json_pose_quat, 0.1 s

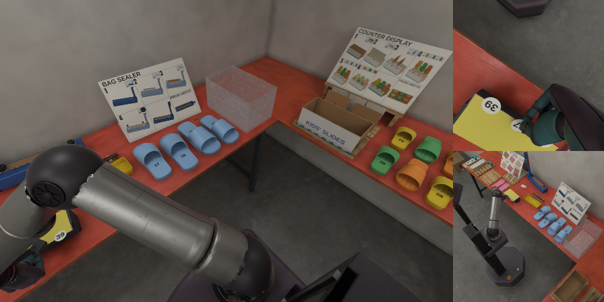R 522 402 855, 87 -4 -49, -49 2 -87, 0, tips 15 40 124, 17 49 125, 6 44 68, -10 40 60, -21 40 54. Base. Head -42 48. Camera 1 103 1526, 50 -45 -74, -67 -74 0
{"arm": {"position": [0.522, 0.402, 0.855], "rotation": [0.347, -0.598, 0.624, -0.364], "gripper": 0.000, "thumb": [0.015, 0.040, 0.124], "index": [0.017, 0.049, 0.125], "middle": [0.006, 0.044, 0.068], "ring": [-0.010, 0.040, 0.060], "little": [-0.021, 0.040, 0.054]}, "base": [0.000, 0.000, 0.000], "head": [-0.732, 0.837]}

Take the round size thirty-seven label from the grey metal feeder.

{"arm": {"position": [0.521, 0.401, 0.856], "rotation": [0.346, -0.599, 0.624, -0.364], "thumb": [0.018, 0.063, 0.113], "index": [0.021, 0.028, 0.114], "middle": [0.006, 0.044, 0.065], "ring": [-0.010, 0.041, 0.058]}}
